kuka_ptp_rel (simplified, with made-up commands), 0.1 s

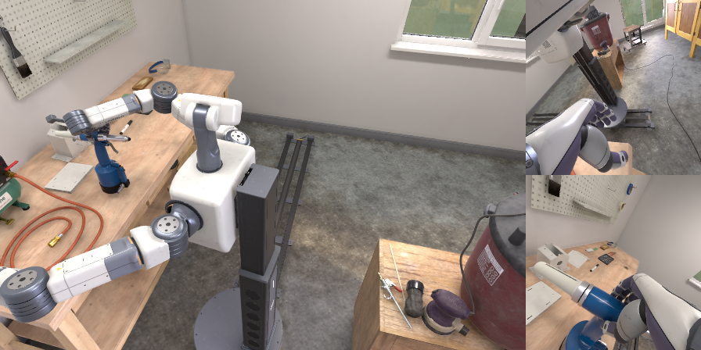R joints 110 13 -99 76 63 -116 126, 651 -137 315, 25 -16 -95, 28 -93 23, 37, tips 16 20 125, 20 73 126, 3 72 126, -13 66 121, -28 69 109. L joints 97 56 -109 67 115 -115 -130, 468 463 132, -14 21 -97, 83 55 0, 56, tips 15 -11 124, 21 -83 126, 4 -82 125, -12 -83 122, -28 -86 109. Torso joints 737. Base. Camera -371 700 1116, 25 -71 -66, -94 -34 1

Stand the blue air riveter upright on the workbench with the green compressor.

R: PTP_REL {A1 -0.06, A2 -1.44, A3 -1.17, A4 -1.63, A5 1.20, A6 -0.17, A7 1.55}
R: GRIP(21.9)
L: PTP_REL {A1 0.04, A2 -0.27, A3 -1.13, A4 -0.19, A5 -2.06, A6 0.09, A7 -3.70}
L: GRIP(56.7)
